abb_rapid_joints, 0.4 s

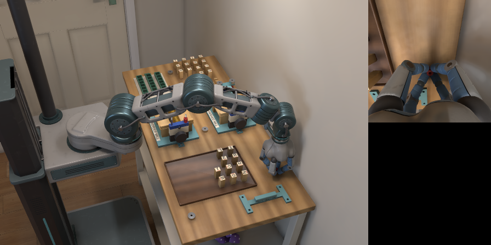R joints 41 -19 59 55 -2 63 26, 683 -302 20, 5 0 -100, 69 -72 4, 12, tips 0 -15 157, 16 0 157, 0 16 157, -15 0 157. Torso joints 589. Base. Camera 52 -1112 1141, 24 70 -68, 95 -32 0
MoveAbsJ [40.8,-18.7,59.3,54.7,-2.2,63.1,26.3], vmax, fine, tool0;
g_MoveTo 11.6;
Set_thumb [0.0,-14.8,157.0];
Set_index [15.9,0.0,157.2];
Set_middle [0.0,15.8,157.1];
Set_ring [-14.7,0.0,157.0];
Set_torso [589.5];
Set_base [0.0,0.0,0.0];

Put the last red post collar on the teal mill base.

MoveAbsJ [41.5,-19.9,55.4,57.9,-2.1,63.7,26.7], vmax, fine, tool0;
g_MoveTo 0.0;
Set_thumb [0.0,-5.8,152.0];
Set_index [-0.1,0.0,147.8];
Set_middle [0.0,0.1,148.7];
Set_ring [1.1,0.0,147.6];
